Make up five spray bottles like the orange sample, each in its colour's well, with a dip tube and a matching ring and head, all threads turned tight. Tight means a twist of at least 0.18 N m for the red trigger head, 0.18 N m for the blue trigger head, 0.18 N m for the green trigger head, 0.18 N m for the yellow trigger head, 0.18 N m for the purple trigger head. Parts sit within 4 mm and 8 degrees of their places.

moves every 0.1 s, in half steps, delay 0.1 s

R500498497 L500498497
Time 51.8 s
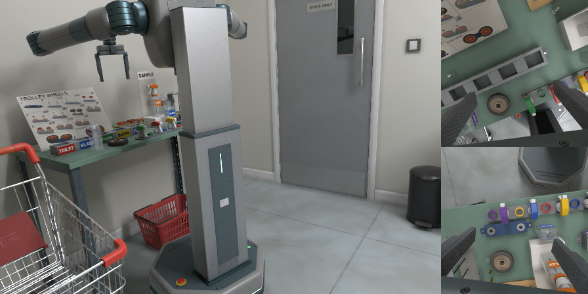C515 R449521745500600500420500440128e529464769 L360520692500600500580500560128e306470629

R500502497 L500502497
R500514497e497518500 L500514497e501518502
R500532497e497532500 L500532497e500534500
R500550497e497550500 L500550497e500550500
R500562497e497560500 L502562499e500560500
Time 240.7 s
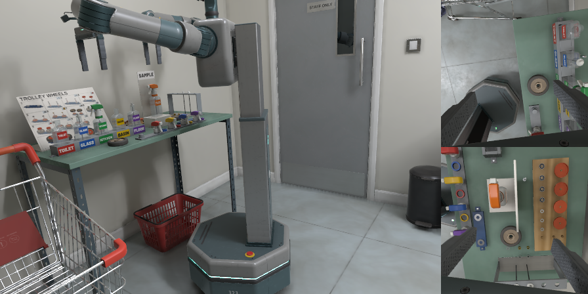C515 R402504776500600500435500576126e464450823 L367504615500600500421500561128e404460537

B465440441
B465440440
B465440441
B466442443
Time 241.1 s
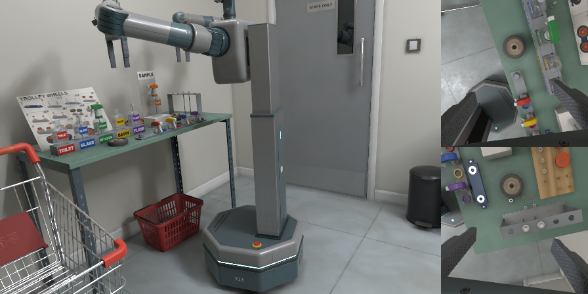C515 R450504820500600500452500588126e526450855 L384504669500600500435500576128e404460589

B467444446
B470448449
B473453453
B477458459
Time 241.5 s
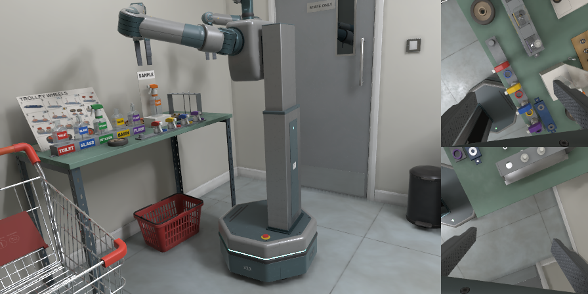C515 R492504846499600500466500594126e573450869 L404503708499600500447500585128e412460626

B480464465
B484471472
B488479479
B493486486
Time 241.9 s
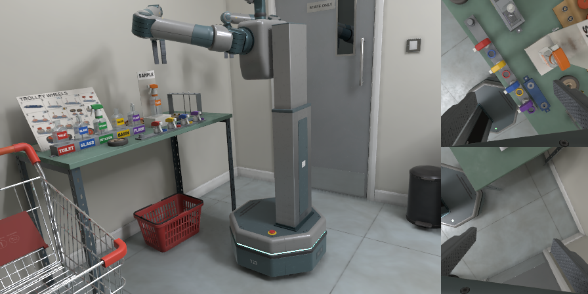C515 R518504858499600500475500597126e600450874 L418503728499600499455500589128e418460645

hold
hold
hold
hold
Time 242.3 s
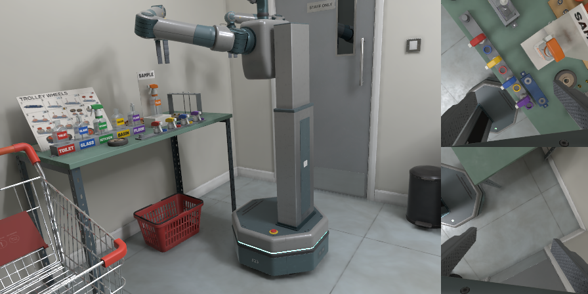C515 R520504859500600500476500597126e603450874 L418504730500600500456500590128e419460648

hold
hold
hold
hold
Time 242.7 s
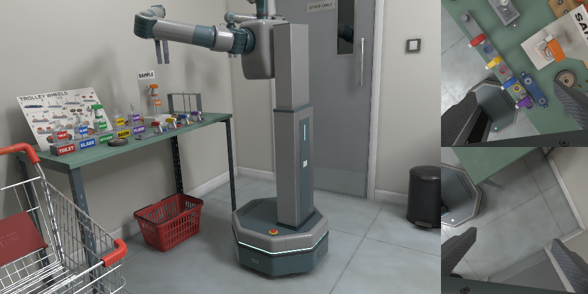C515 R521504859500600500476500597126e603450874 L419504730500600500456500590128e419460648

hold
hold
hold
hold
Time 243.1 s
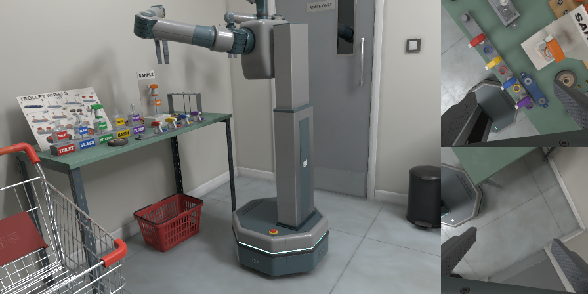C515 R520504859500600500476500597126e603450874 L419504730500600500456500590128e419460648

L506504511500498500497
L509512526500494500487
L513526557500488500500
L521540584500482500488
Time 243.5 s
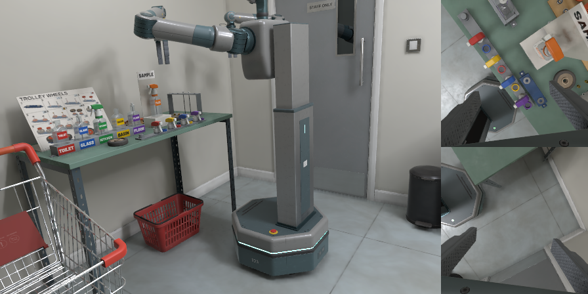C515 R520504859500600500476500597126e603450874 L420505732500600500454500589115e418460649

L526552613500476500500
L532560629500474500488e480504626
L535566640501472502500e484506638
L536568644501470502488e490510641
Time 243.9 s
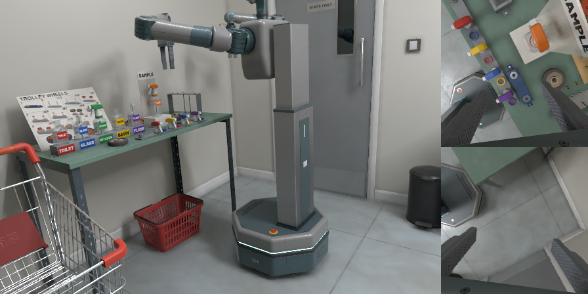C515 R520504859500600500476500597126e603450874 L424515753500600499442501581091e414460670

L536568644501470502500
L536568644503470500488
L535568645503470500500
L535568645503470500488
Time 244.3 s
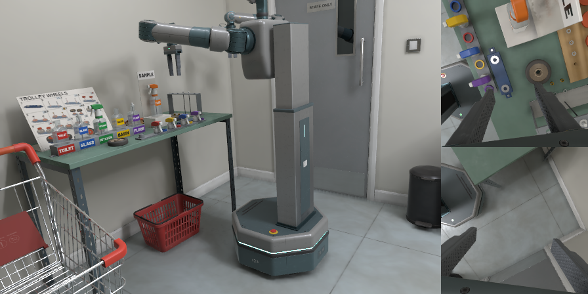C515 R520504859500600500476500597126e603450875 L429526776500600499429501570067e414463693

L535570645501470502500
L535570645501470502488
L535568645501470502500e546534644
L532568642503470500490
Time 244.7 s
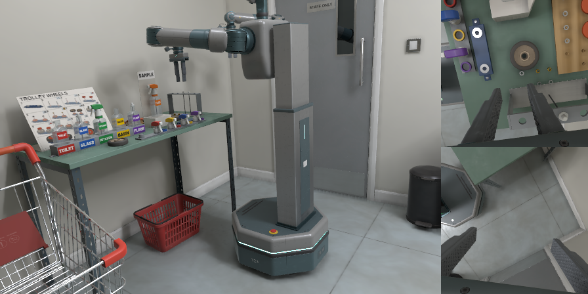C515 R520504859500600500476500597126e603450874 L435537800500600498418501558043e420469717

L530562633504472502500
L527556620504474502497
L523542593503480503500
L514530564501486502500
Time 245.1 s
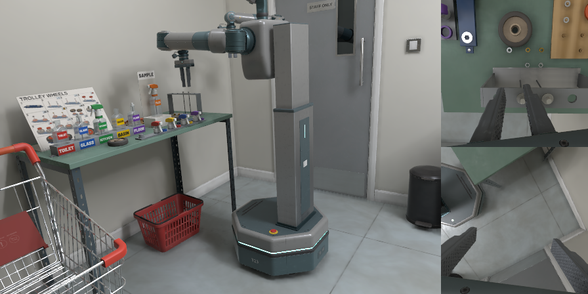C515 R521504859500600500476500597126e603450874 L439546818500600499411501546030e426473732

L508516535503492500500
L504506515503496500500
hold
hold
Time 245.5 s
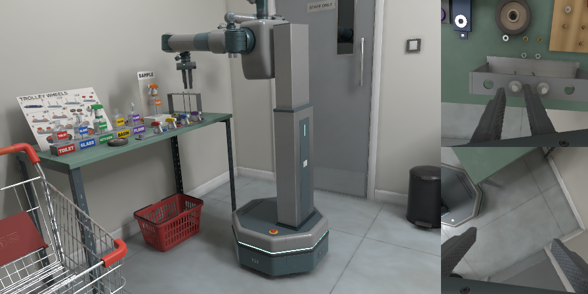C515 R520504859500600500476500597126e603450874 L440549825500600499409500542030e431476740

L500498497
hold
L500502497
L499512496
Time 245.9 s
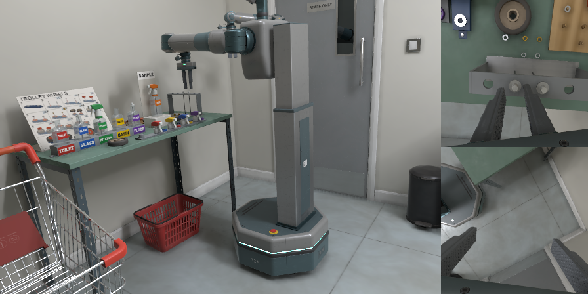C515 R521504859500600500476500597126e603450874 L440549825500600500409500542030e431476740

L498522494500500500495
L498530494
L497530497
L499526498
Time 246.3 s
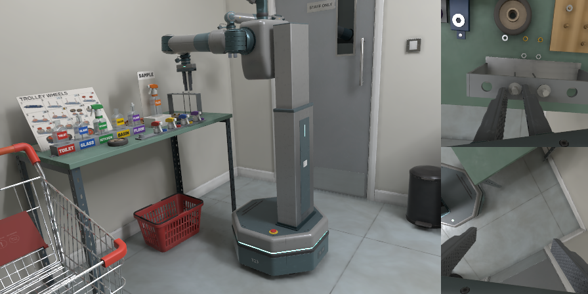C515 R520504859500600500476500597126e603450874 L440553825500600499409500542025e431478740

L500518497
hold
L502502496501500502482
hold
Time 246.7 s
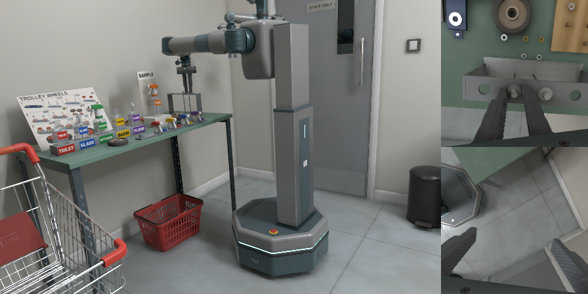C515 R520504859500600500476500597126e603450874 L440556825500600499409500542021e431480740

hold
L500498497
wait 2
L500490497
L502476496
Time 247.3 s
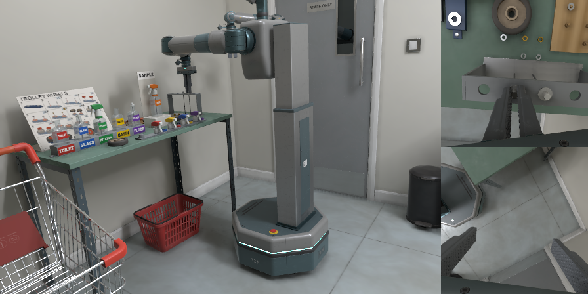C515 R520504859500600500476500597126e603450874 L440556825499600500409499542011e431480740

L502446496
L502408496
L500374497
L500348497
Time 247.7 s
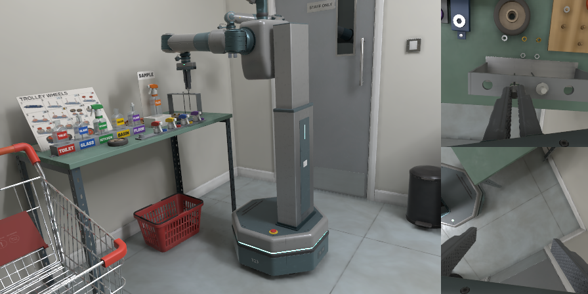C515 R520504859500600500476500597126e603450874 L440547825499600500409499542011e431476740

L502346496
L502356496
L503382479
L507406452
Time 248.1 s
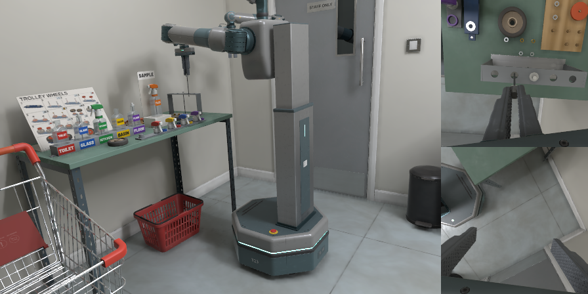C515 R521504859500600500476500597126e603450874 L440524825499600500409499542011e433463739

L508428413
L507444374
L504458346
L497470331e441482357
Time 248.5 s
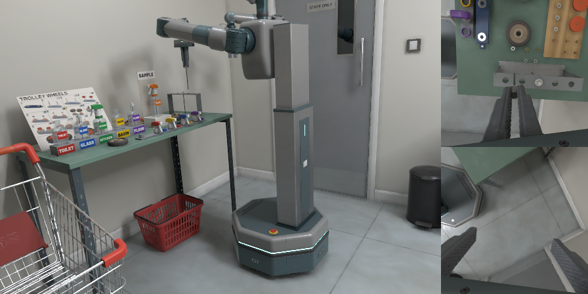C515 R520504859500600500476500597126e603450874 L441511808498600501409498542011e426455724

L489478327e447488349
L479484328497500497500e455496345
L469490328
L455492330
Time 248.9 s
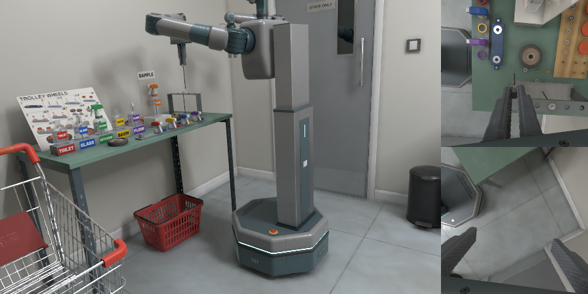C515 R521504859500600500476500597126e603450874 L438508781499600501409499542011e418453699

L442494333
L432494336
L421496342e498524344
L413496348
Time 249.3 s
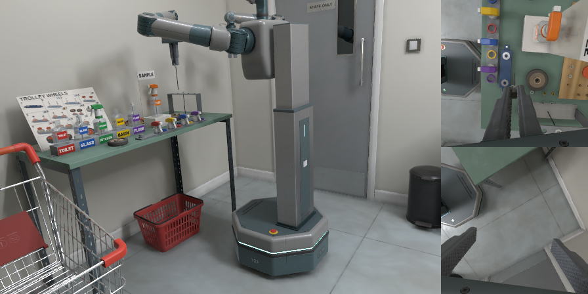C515 R520504859500600500476500597126e603450874 L428507756500600500409500542011e415456673

L404496356
L398496361
L390496365
L386498369e524526400
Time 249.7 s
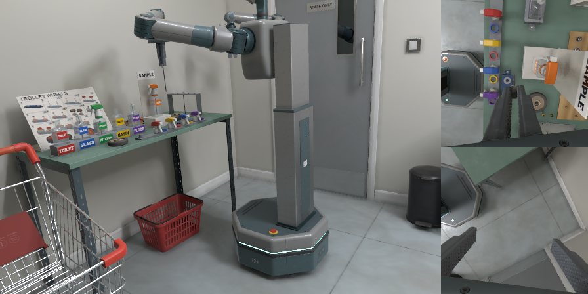C515 R520504859500600500476500597126e603450874 L412507733500600500409500542011e418461651

L383498374e524520416
L378498378
L375500383
L373504384
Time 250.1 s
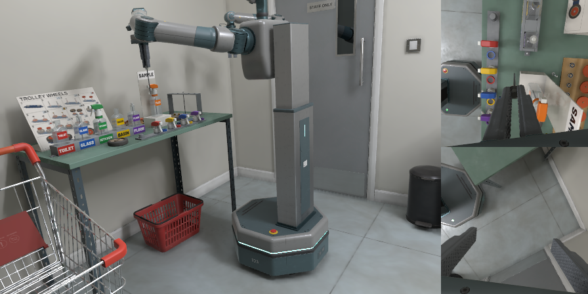C515 R520504859500600500476500597126e603450874 L395507716501600500409500542011e421464640

L370508387
L370512390
L373518394e504508492
L381528401e500508500
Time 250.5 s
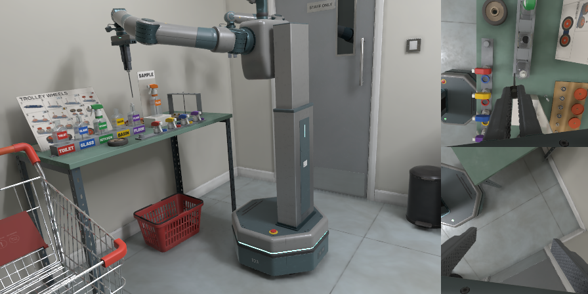C515 R520504859500600500476500597126e603450875 L371509696501600500409501542011e423468634

L404534419e497508505
L433536444e495510509
L462530469
hold
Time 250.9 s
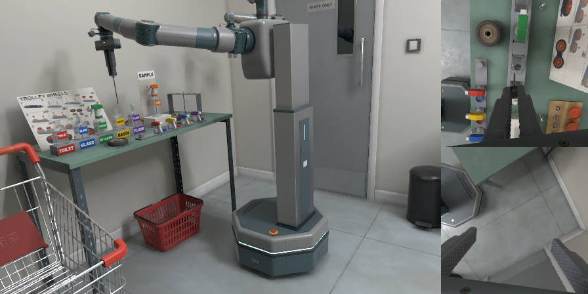C515 R520504859500600500476500597126e603450875 L359514685501600500409501542011e423469633

L495506497
hold
hold
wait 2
L504498502
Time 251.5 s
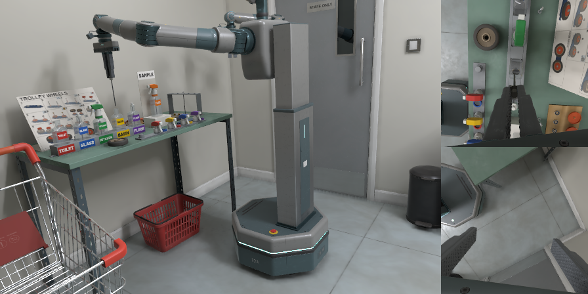C515 R520504859500600500476500597126e603450874 L357516684500600500409500542011e423469634

L505496503
L505496503
hold
hold
hold
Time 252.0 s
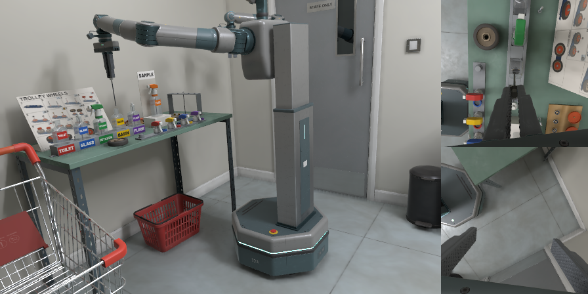C515 R520504859500600500476500597126e603450874 L357516685500600500409500542011e423469634

L500510503
L497522505
L497544505
L500562503
L501590502
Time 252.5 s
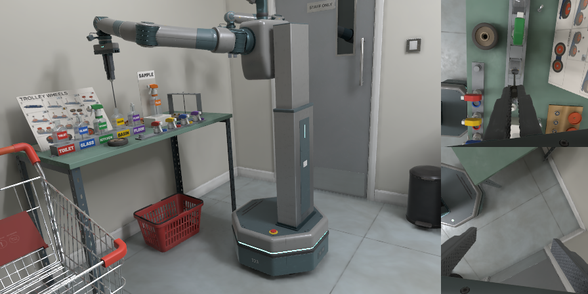C515 R520504859500600500476500597126e603450874 L357520686500600500409500542011e422472634

L502612499
L503630497
L503632497
L504614499e500534497
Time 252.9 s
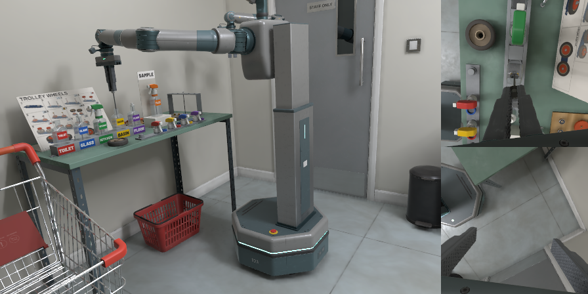C515 R520504859500600500476500597126e603450874 L356538686500600499409500542011e422479632

L503588500e498526501
L503560500e498516504
L504538499
L503518500
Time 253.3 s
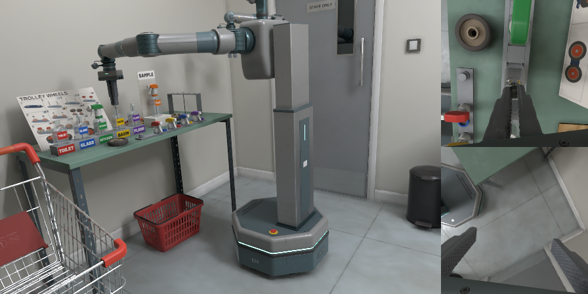C515 R520504859500600500476500597126e603450874 L356553686500600500409500542011e423482632

hold
hold
hold
L503498500
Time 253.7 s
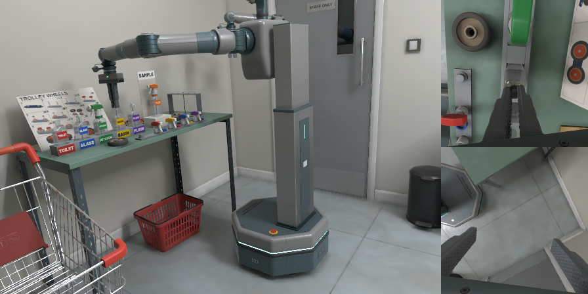C515 R520504859500600500476500597126e603450874 L357555686500600500409500542011e423482632

hold
hold
L503498500500500500513
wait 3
L502488499
L502474499
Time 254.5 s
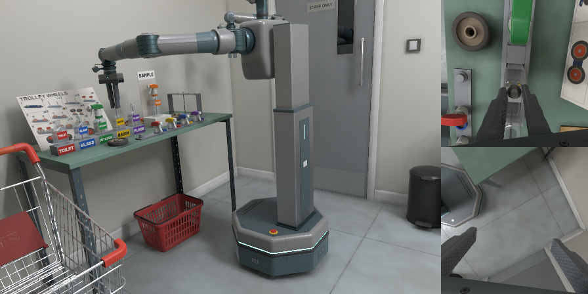C515 R520504859500600500476500597126e603450874 L357555686500600500409500542024e423482632

L514458507
L535446520501502502500
L567448540500504500504
L602460561500506500500
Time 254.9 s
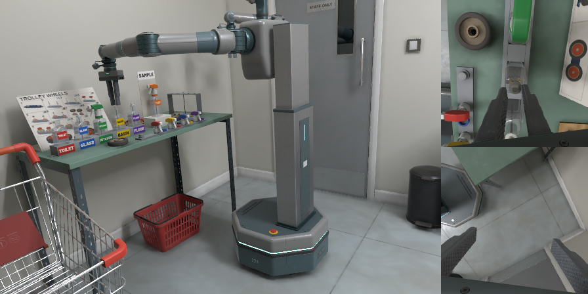C515 R520504859500600500476500597126e603450874 L359549688500600500409500542024e423480630

L628480576500508500504
L642496587500510500500e503496495
L648508590502510499503e498496504
L651516591500510497500
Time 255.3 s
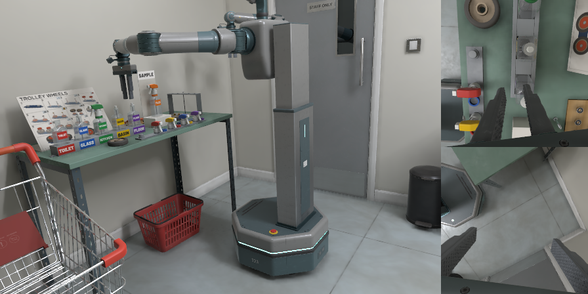C515 R520504859500600500476500597126e603450874 L378546700499600500411499546032e425480628

L651524591500510497500
L651528591500510497500
L649534589500510497505
L648538588502510499500
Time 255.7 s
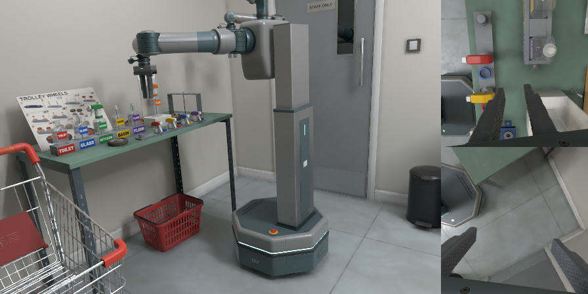C515 R520504859500600500476500597126e603450874 L401550714499600499414499551038e422480633

L647546589502510499500e467510579
L645554587502510499500
L640564584500510497504
L633578579500510497500
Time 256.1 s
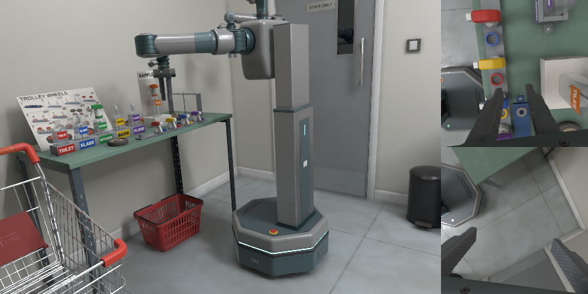C515 R520504859500600500476500597126e603450874 L424557728498600500417499556041e417483647

L617592569
L596608556503506497500
L569604539
L542586522e499550545
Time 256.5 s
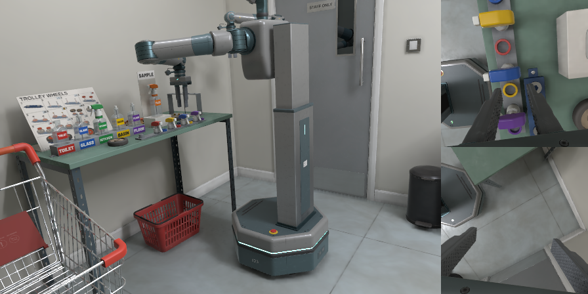C515 R520504859500600500476500597126e603450874 L440570739499600499419500559041e414490660

L520558509502502499500e500530526
Le500514510
L504512499
hold
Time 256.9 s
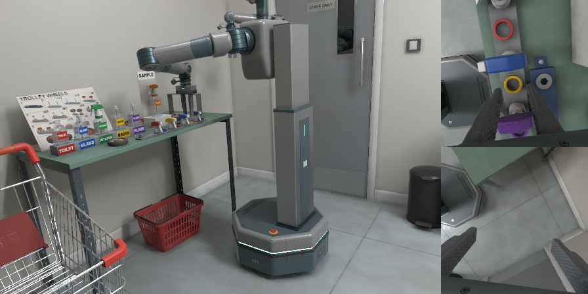C515 R520504859500600500476500597126e603450874 L445582742500600500420500560041e413496665

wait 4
L500498497
L499498496
hold
hold
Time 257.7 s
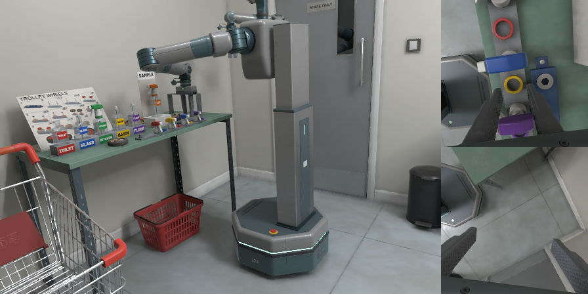C515 R520504859500600500476500597126e603450875 L446582741500600500420500560041e413497665

hold
hold
L502514499
L502528496
L502546496
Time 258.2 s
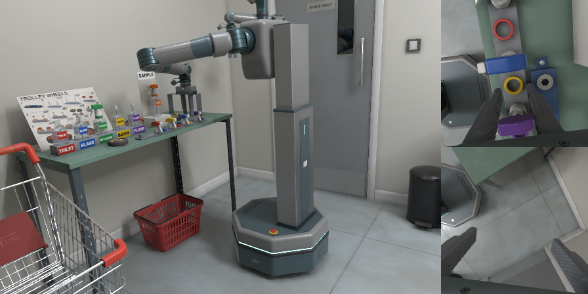C515 R520504859500600500476500597126e603450874 L445583741500600500420500560041e414498665

L502552496
L503546497
L502534499
L502520499
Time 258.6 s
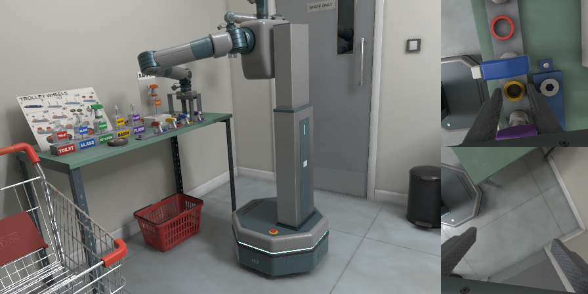C515 R520504859500600500476500597126e603450874 L446591741500600500420500560041e414502665

L500510497501500502497
L502502499
L502500499500500500493
hold
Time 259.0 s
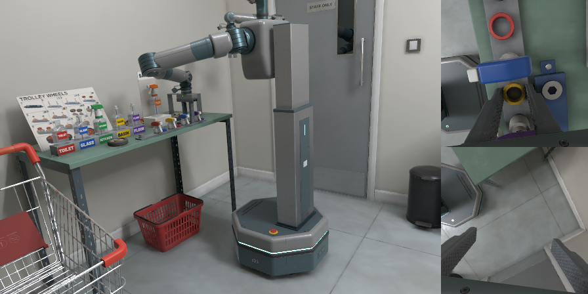C515 R520504859500600500476500597126e603450874 L445593741500600500420500560036e414503665

hold
hold
L502496499500500500494
L502484499
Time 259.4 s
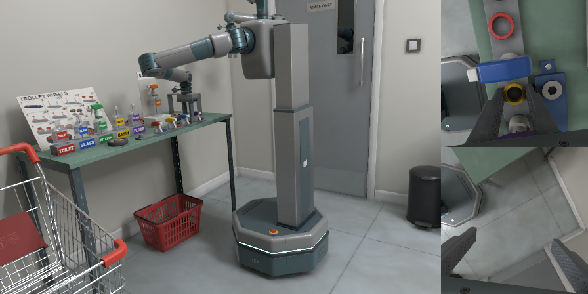C515 R520504859500600500476500597126e603450874 L445593741500600500420500560036e414503665

L500468497
L499434496
L495402494e493442488
L481374487e494422474
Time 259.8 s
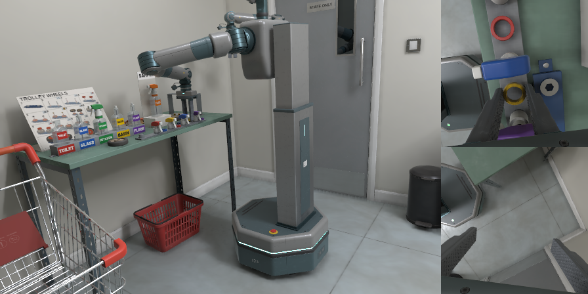C515 R520504859500600500476500597126e603450874 L445587741500600500420500560036e414501664

L463364474
L439370457
L414386444
L393414430
